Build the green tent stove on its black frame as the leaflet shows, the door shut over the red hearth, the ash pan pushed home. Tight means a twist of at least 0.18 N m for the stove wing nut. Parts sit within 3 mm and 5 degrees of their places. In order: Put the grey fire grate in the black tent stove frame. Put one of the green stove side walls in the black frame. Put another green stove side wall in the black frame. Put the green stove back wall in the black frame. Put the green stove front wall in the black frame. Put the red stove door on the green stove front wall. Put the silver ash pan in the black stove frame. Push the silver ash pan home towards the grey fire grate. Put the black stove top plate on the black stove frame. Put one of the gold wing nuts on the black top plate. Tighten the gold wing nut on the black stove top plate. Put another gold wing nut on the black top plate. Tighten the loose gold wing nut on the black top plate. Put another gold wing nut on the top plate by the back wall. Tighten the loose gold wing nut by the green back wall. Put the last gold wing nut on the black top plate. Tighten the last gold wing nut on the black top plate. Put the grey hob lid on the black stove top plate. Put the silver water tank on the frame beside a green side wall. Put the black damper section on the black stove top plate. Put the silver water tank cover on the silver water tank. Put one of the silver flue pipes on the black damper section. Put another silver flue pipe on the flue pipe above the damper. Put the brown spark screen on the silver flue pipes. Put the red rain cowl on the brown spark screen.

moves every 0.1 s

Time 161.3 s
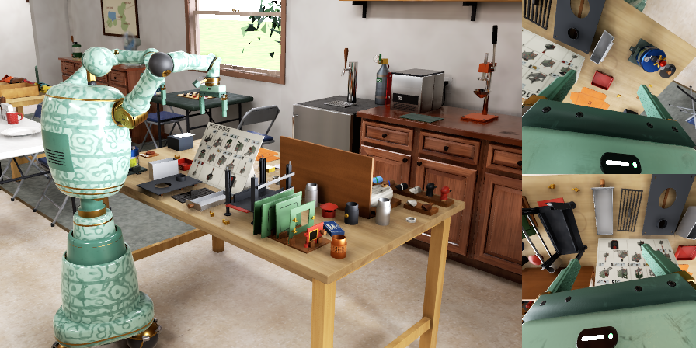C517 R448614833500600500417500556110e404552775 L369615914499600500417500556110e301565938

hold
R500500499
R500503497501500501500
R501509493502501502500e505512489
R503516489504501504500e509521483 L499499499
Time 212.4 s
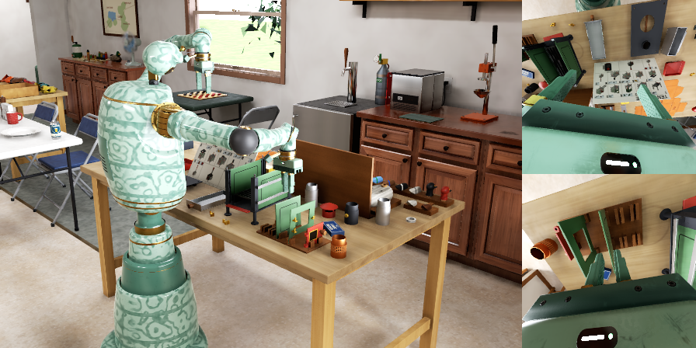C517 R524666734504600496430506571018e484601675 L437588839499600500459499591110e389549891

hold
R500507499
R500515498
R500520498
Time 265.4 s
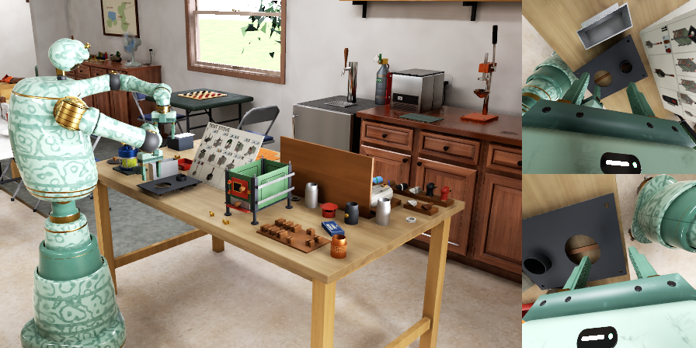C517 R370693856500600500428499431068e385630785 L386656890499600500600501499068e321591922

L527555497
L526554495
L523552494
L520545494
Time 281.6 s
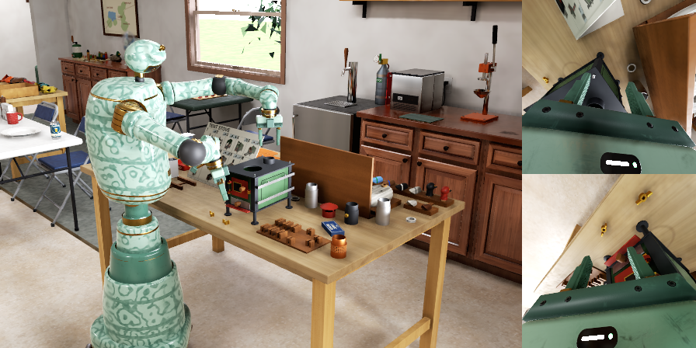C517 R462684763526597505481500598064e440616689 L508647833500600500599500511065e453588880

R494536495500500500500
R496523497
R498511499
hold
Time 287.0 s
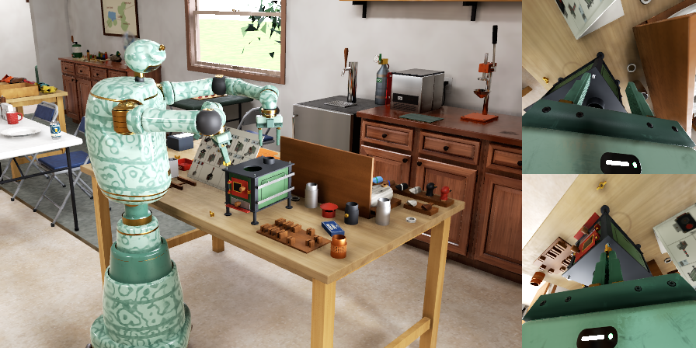C517 R464653787526596509466500594003e453593709 L508647833500600500599500511065e453588880

R500507500
R500505500
R499505500
hold
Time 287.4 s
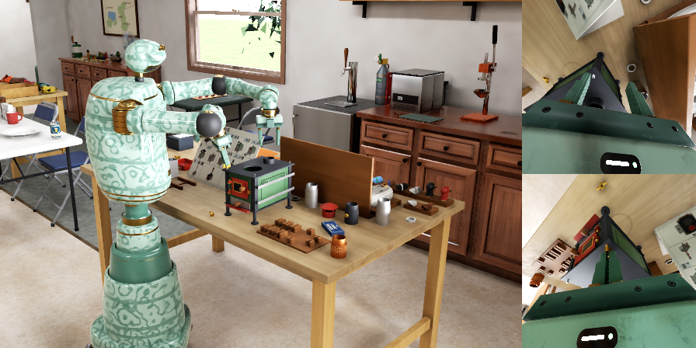C517 R464655787526596509466500594003e453595709 L508647833500600500599500511065e453588880

hold
hold
R499501500500500500529
hold
hold
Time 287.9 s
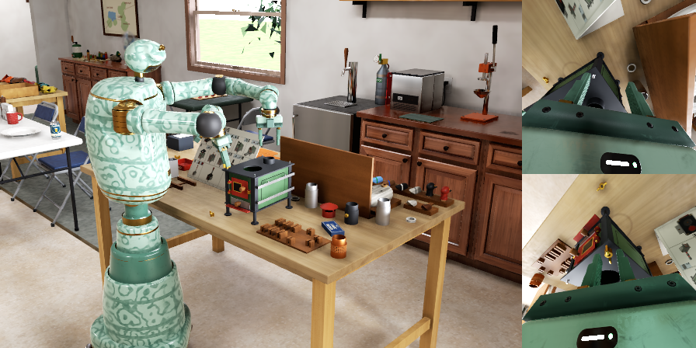C517 R464656787525596509466500594032e453596709 L508647833500600500599500511065e453588880

hold
R500499499499500503500
R500500498496500510500
R500500497494500516500
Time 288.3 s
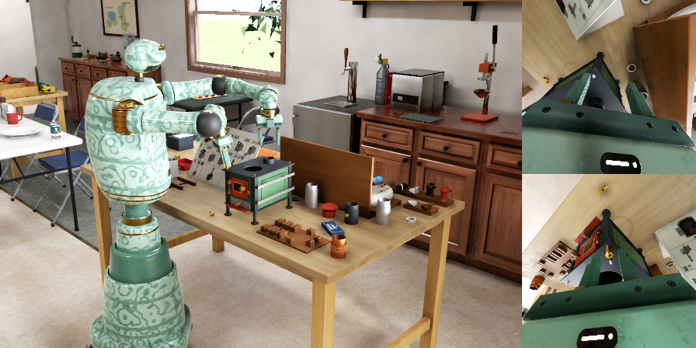C517 R464656786519598506466500594032e454595710 L508647833500600500599500511065e453588880

R499500497494500518500 L500500500
R504499499496499514500
R514499500498498506500e502505507
R518499496499497501500
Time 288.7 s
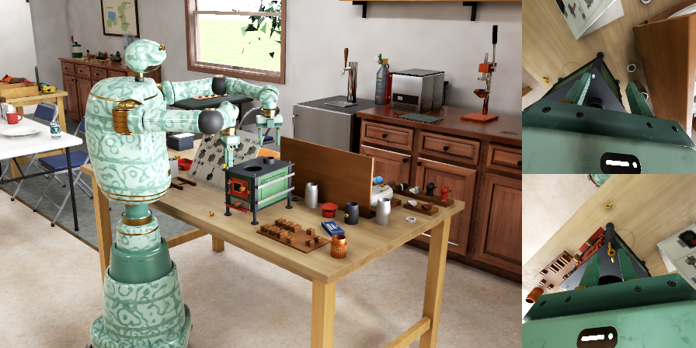C517 R466656786500600500465500594032e455595714 L508647833500600500599500511065e453588880

R515500487500496500500
R504500482500496500500
R493500481500496499500
R484500485500496499500
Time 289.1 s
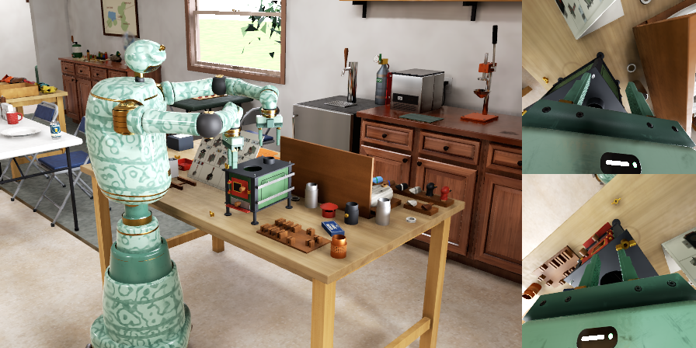C517 R469656780500600500460500591032e453596708 L508647833500600500599500511065e453588880

R479500491500496500500
R479500501499496501500
R484499512499496500500
R494500519500496500500
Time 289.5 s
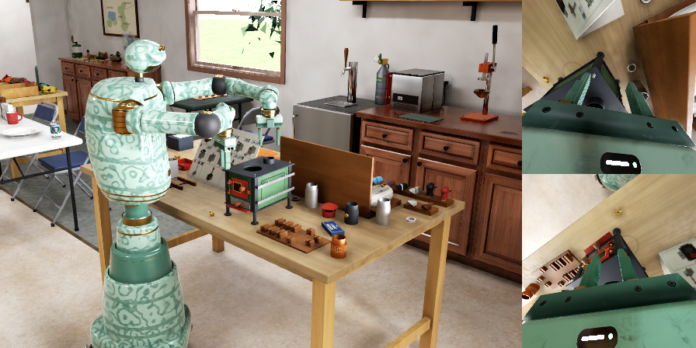C517 R462656779501600500454501589031e453595707 L508647833500600500599500511065e453588880

R505500520500496501500
R514499516500496501500
R521499511500496500500
R521500502501496499500
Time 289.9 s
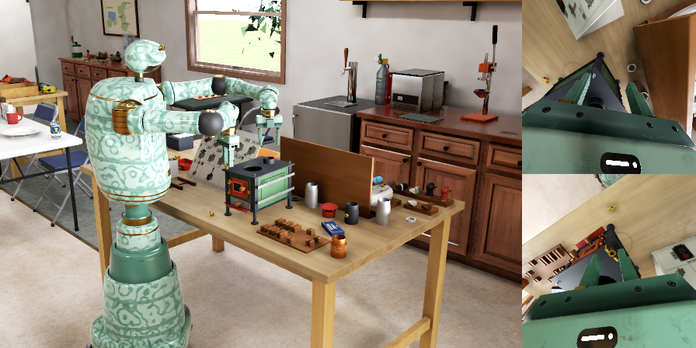C517 R466656786500600499449500586032e455596714 L508647833500600500599500511065e453588880

R517500490501496499500
R508499482500496499500
R497499480500496499500e495504483
R487500484500496500500e495504484
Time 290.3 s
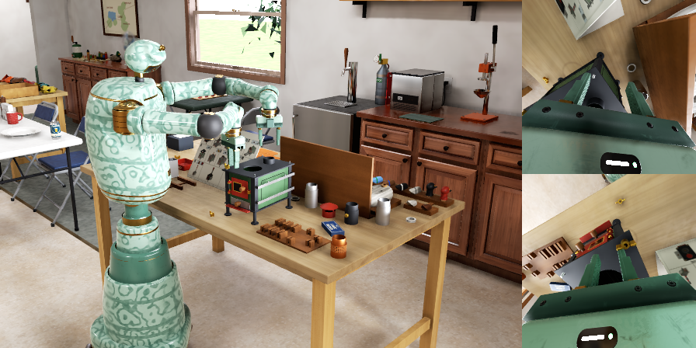C517 R470656781501600500444500583032e454597709 L508647833500600500599500511065e453588880

R481500488500496500500
R479500497500496500500
R482500509500496500500
R490500518499496501500
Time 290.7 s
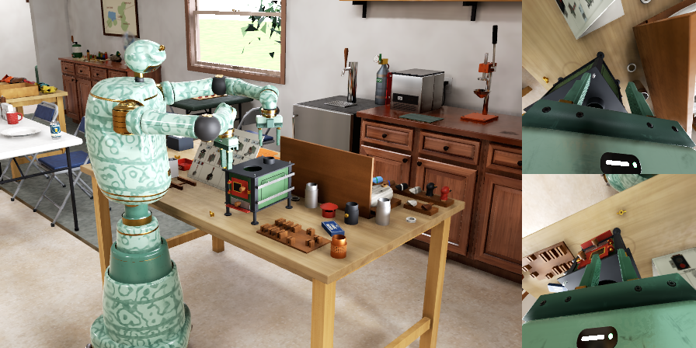C517 R463656779501600501440500580031e453598707 L508647833500600500599500511065e453588880

R501500521499496501500
R512500519500496500500
R518500514501496500500
R520499505501496500500
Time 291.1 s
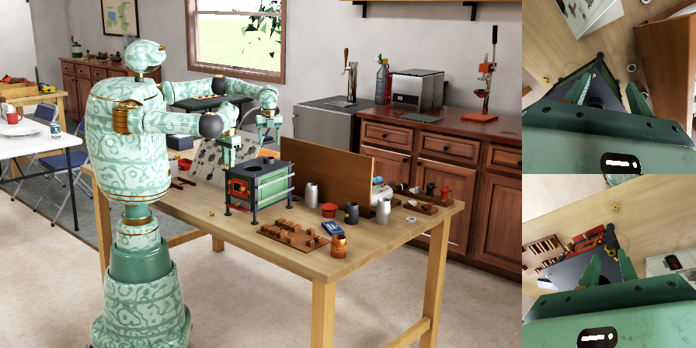C517 R466656787500600500435500576032e455598715 L508647833500600500599500511065e453588880

R519499493500496500500
R511500484500496499500
R500500480500497499500
R490500481500497499500
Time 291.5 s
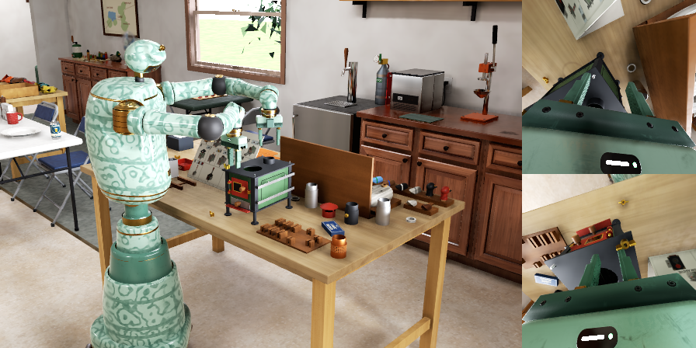C517 R471656782500600500431500572032e454599711 L508647833500600500599500511065e453588880

R483500484500496500500e494503483
R480499493500495500500e497503492
R481500506500496500500
R488500516499496500500
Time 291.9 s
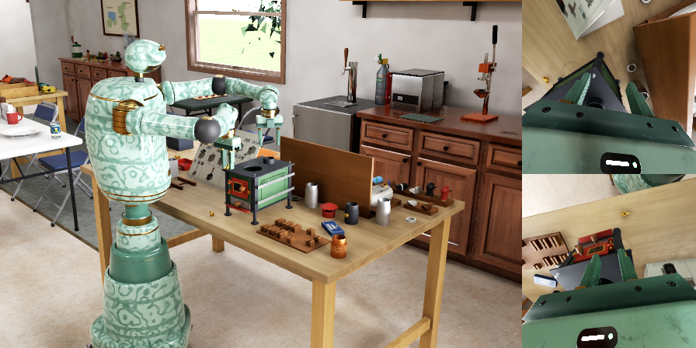C517 R464656779501600501427500568031e453600707 L508647833500600500599500511065e453588880

R498500521499496501500
R508500521500496501500
R515499518501496500500
R519499510500496500500
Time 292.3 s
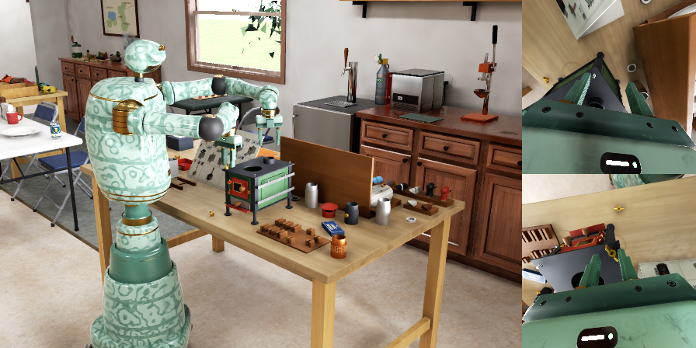C517 R466656787500600500423500564032e455600715 L508647833500600500599500511065e453588880

R520500497500496500500
R513500486500496499500
R503500480500496499500
R494500479500496499500
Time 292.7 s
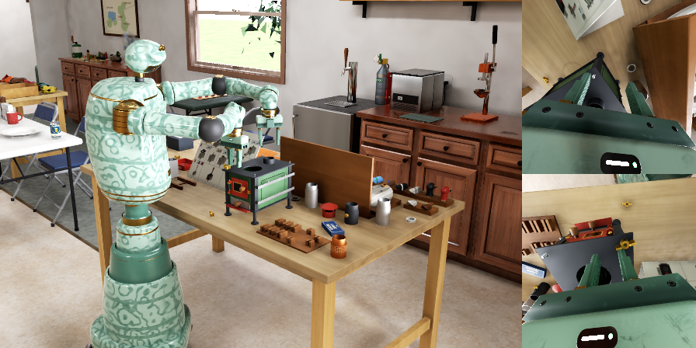C517 R472656784500600500419500559032e454601713 L508647833500600500599500511065e453588880

R486500482500496500500
R481500490500496500500
R480499503500496500500
R485499513500496500500e503502511
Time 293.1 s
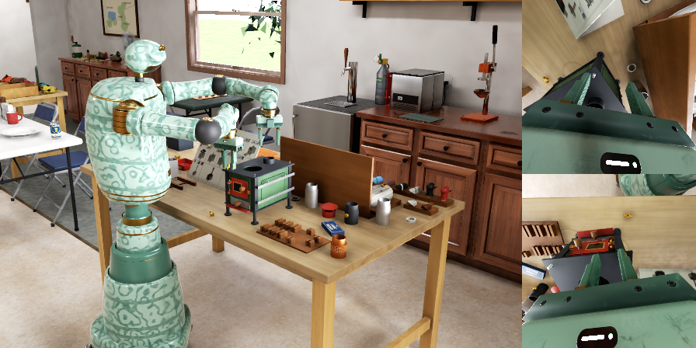C517 R465657780501600500416501554031e453601707 L508647833500600500599500511065e453588880

R494500520500496501500e505504519
R500500519500497501500e505503518
R502499511
hold
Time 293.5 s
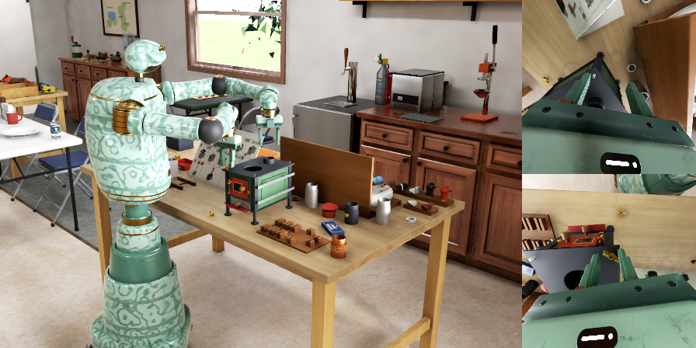C517 R464657786500600500414500551032e454602714 L508647833500600500599500511065e453588880

hold
hold
R497500500500500500468
R496499502
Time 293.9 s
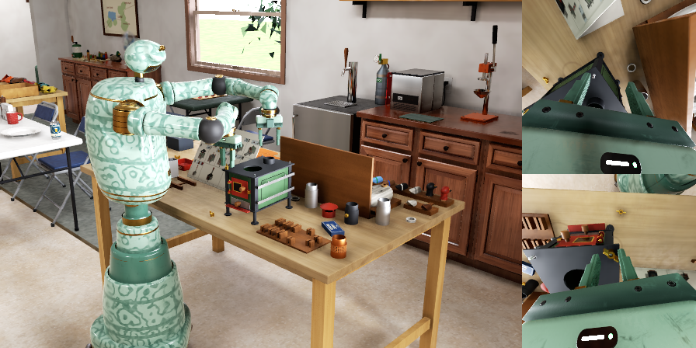C517 R464657786500600500414500551024e455602714 L508647833500600500599500511065e453588880

R497499502
R499499501500503500500
R499499501500518500500
R499499501500534499500
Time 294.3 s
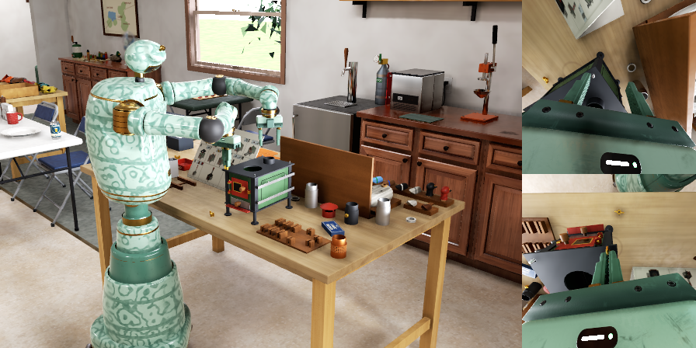C517 R463657787500600500419500559003e455600714 L508647833500600500599500511065e453588880

R499499501500542499500
R499499501500543500500e500488500
R499499501501539500500
R499499501501533500500
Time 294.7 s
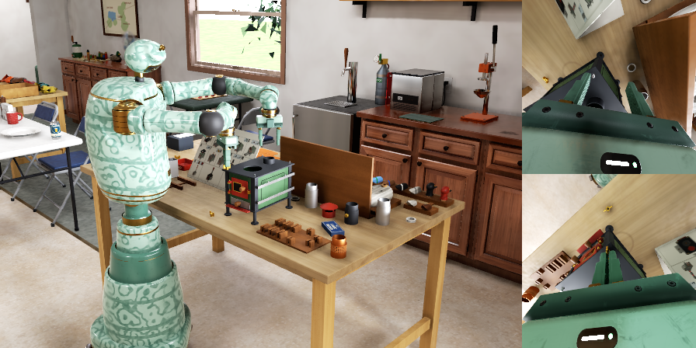C517 R463657787500600500467500594003e455595714 L508647833500600500599500511065e453588880

R499499501500525499500
R499498501500518499500
hold
hold
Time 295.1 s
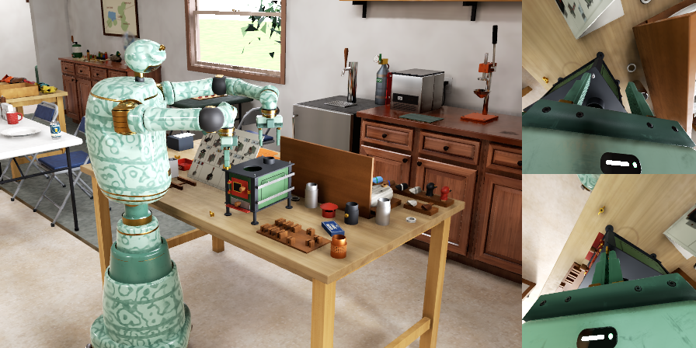C517 R463657787500600500492500600003e455592715 L508647833500600500599500511065e453588880

R499498501500501500500
hold
hold
R499498501500501500522 L499492500
R499497501 L499484500
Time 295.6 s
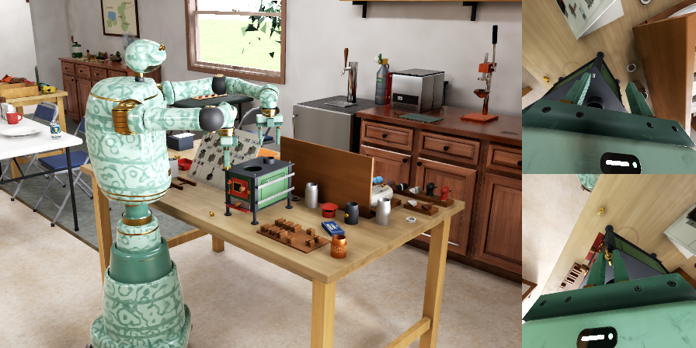C517 R463656787500600500493500600025e455592715 L508645833500600500599500511065e452587880

R499491501 L499474500
R499485500 L499469500
R495482499501502500500 L500471500
R488484498500504500500 L500479500
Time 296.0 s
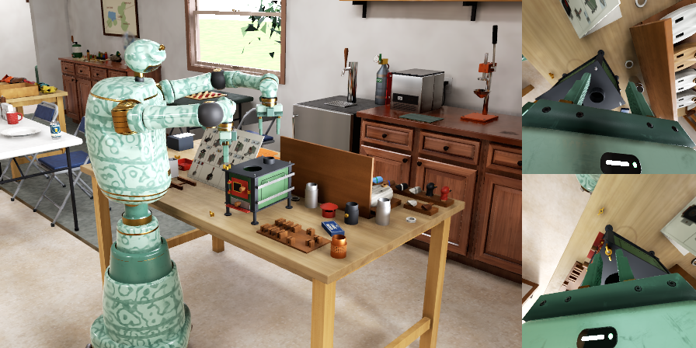C517 R462650787500600500496500600025e454588714 L508634833500600500599500511065e452581879

R476494496500508500500 L499489500
R466506495500513500500e498497495
R463521495500517500500e500506498
R466535496500519500500e502516502
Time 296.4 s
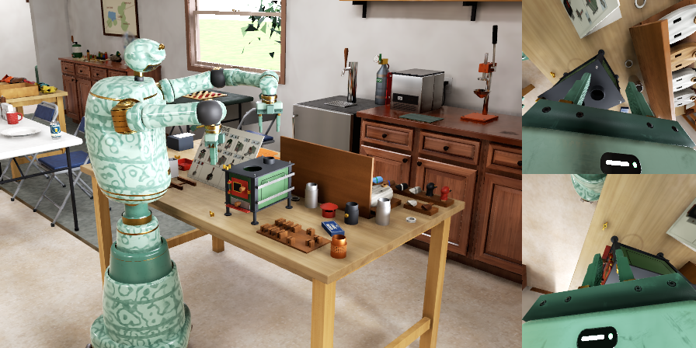C517 R449655785501600500516500599025e454586713 L508632833500600500599500511065e451579879

R475549497500520500500e504527504
R485556498500521500500e503535506
R491558498500521500500e501539505
R495554498500519500500e498539504
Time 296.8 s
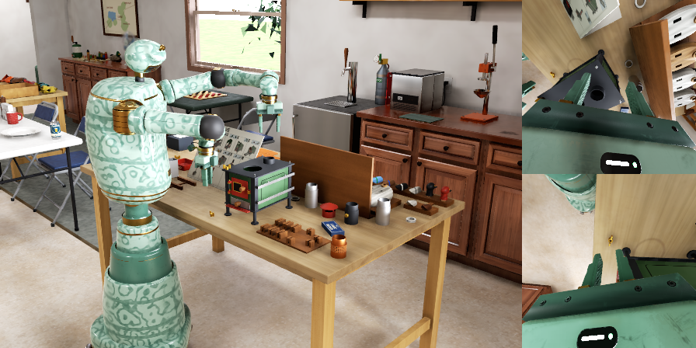C517 R443679784500600500545500590025e455600715 L508632833500600500599500511065e452579879

R501549498500515500500
R508541498500511500500
R511530499500508500500
R510519499
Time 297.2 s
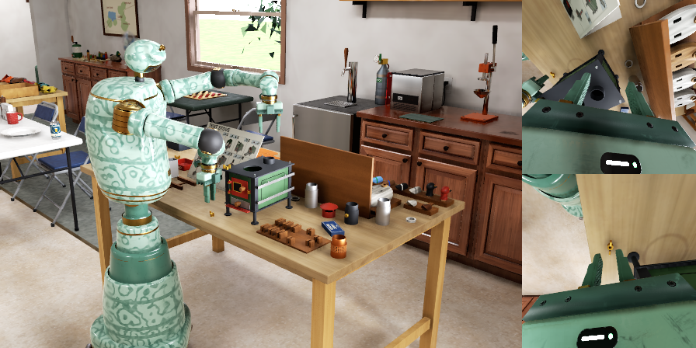C517 R446694784500600500558501582025e453612716 L508632833500600500599500511065e452579879

R506509499501501499500
hold
hold
hold
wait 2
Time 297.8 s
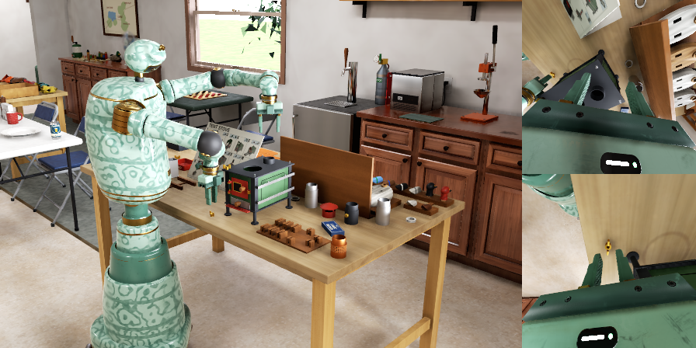C517 R447696783500600500558499582025e453614716 L508632833500600500599500511065e452579879

hold
R499506499500499500500
R499513499499498500500
R499518498499498501500
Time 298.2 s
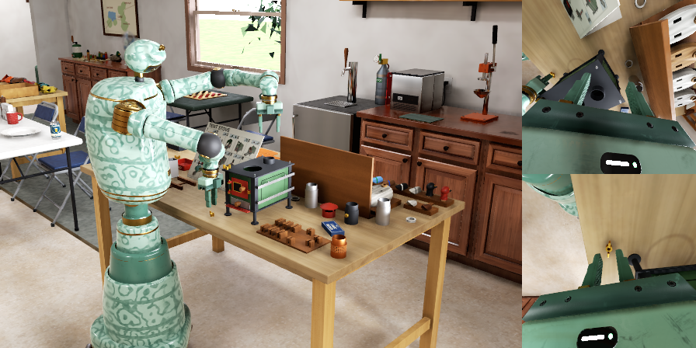C517 R447700783500600500556500583025e452616716 L508632833500600500599500511065e452579879

R500519499
R500518499500499500500
R500514499
R499508500
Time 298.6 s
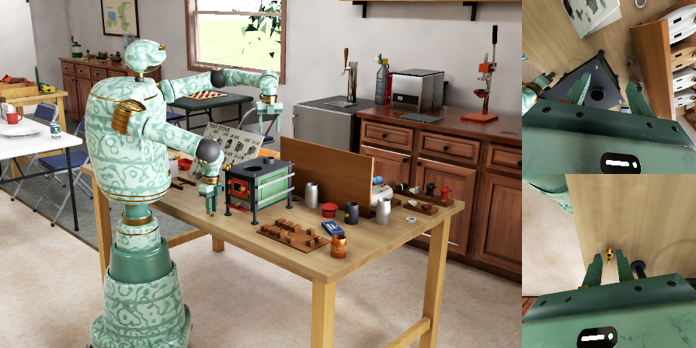C517 R447707783500600499555501583025e451621717 L508632833500600500599500511065e452579879

hold
hold
hold
R500499500500500500475
hold
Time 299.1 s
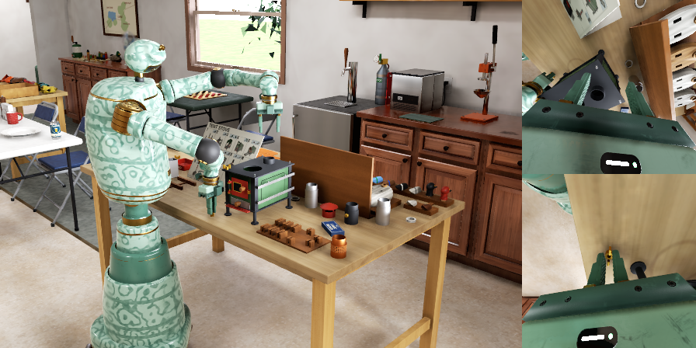C517 R447707783500600500555501583003e451621717 L508632833500600500599500511065e452579879

hold
hold
hold
hold
R499496500
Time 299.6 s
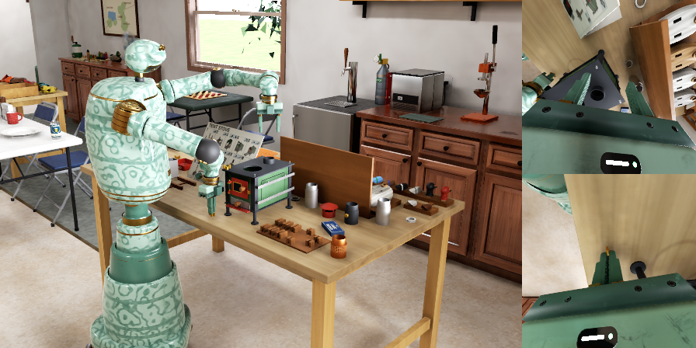C517 R447707783500600499555501583003e451621717 L508632833500600500599500511065e452579879

R500489500
R497479500
R491471501
R487463501500498500500
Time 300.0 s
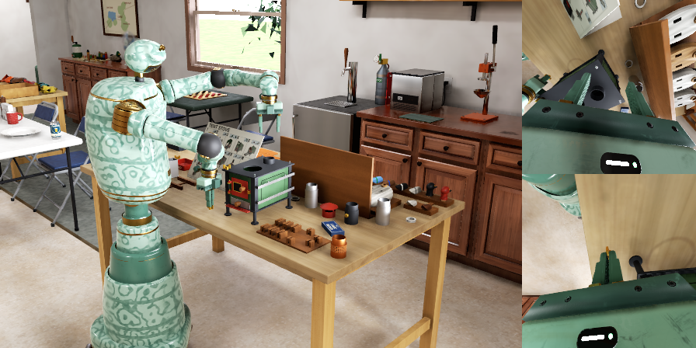C517 R444697783500600500555500583003e452616716 L508632833500600500599500511065e452579879

R487456501500496500500
R491450501500494500500
R497445501500493501500
R505442498500492501500
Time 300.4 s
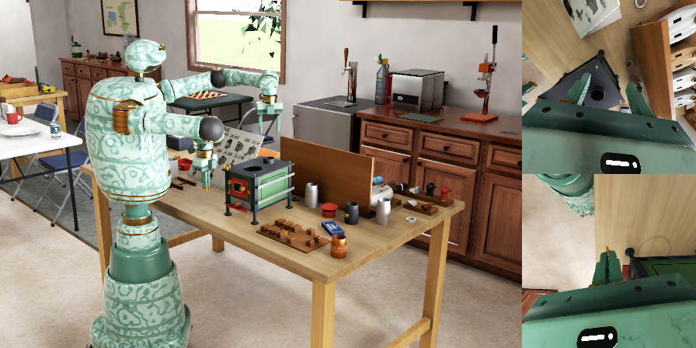C517 R442675783500600500547500588003e455601715 L508632833500600500599500511065e452579879

R514443494500492500500e497460487
R525449490500492500500e494470481
R537458485500492501500 L500499500
R546469482500491501500
